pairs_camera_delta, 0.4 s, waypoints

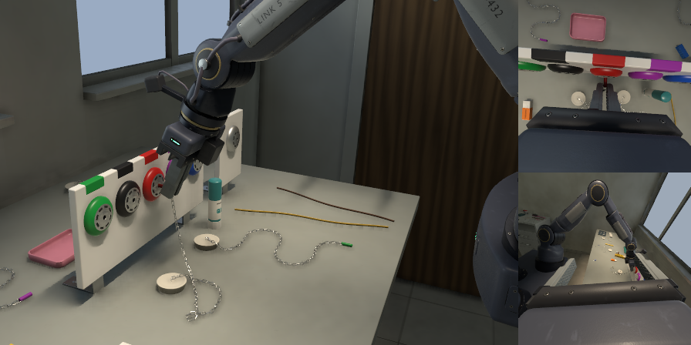R 266 -344 941, -40 47 -79, -88 -42 20, 110. L -139 24 829, -41 79 45, 38 -30 87, 6. Camera 444, 4 -94 -35

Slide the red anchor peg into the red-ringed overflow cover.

R: position x=+0 y=+0 z=+0 rotation rx=+0.1 ry=+0.0 rz=+0.0 | L: position x=-7 y=-2 z=+2 rotation rx=+0.1 ry=-0.1 rz=+0.2 grip=-6
